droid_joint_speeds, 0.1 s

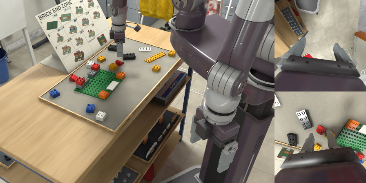R joints 74 47 33 88 2 12 -51, 165 -539 77, 1 1 -100, 42 91 1, 43. L joints 17 7 30 123 0 20 -17, 317 265 259, 0 0 -100, 0 100 0, 94. Torso joints 895. Base. Camera 713 592 832, -39 -68 -62, -87 49 1

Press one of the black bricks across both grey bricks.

[0.48, 0.25, -0.04, -0.25, -0.08, 0.04, -0.73, 0.54, 0.00, 0.01, 0.00, -0.01, 0.00, 0.00, 0.00, 0.00, 0.000, 0.000, 0.000, 0.00]
